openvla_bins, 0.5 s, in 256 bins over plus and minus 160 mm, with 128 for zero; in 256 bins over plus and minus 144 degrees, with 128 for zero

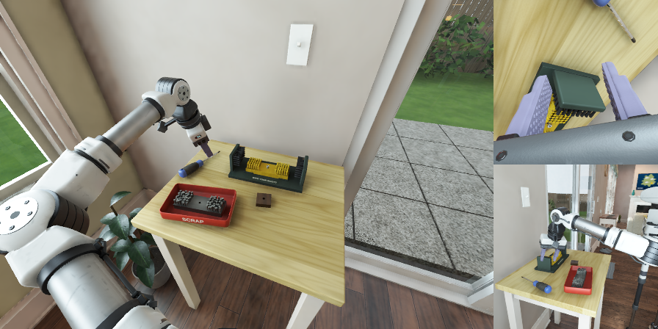R -137 -58 682, 21 55 81, -40 -70 59, 52. Base. Head -14 38. Camera 503, 0 -78 -62

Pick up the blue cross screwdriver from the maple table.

67 152 145 125 117 107 131 128 128 128 128 128
